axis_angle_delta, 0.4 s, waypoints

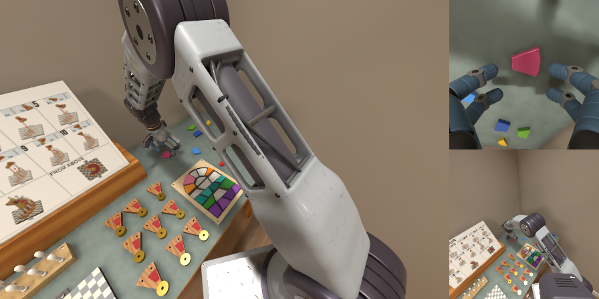R 867 329 832, 13 -9 -99, 50 86 -1, 62, tips 18 -40 141, 18 38 139, -18 38 139, -18 -38 139. Base. Head -12 44. Camera 313 173 1322, 70 -15 -70, -21 -98 0

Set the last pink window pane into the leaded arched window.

position: 0.4 0.2 -0.6; rotation: 0.11 -0.67 -0.73 0.7; gripper: 6.1; thumb: 0.0 0.2 -0.3; index: 0.0 0.0 0.0; middle: 0.0 0.0 0.0; ring: 0.0 0.0 0.0
base: 0.0 0.1 0.0
head: 0.1 0.0
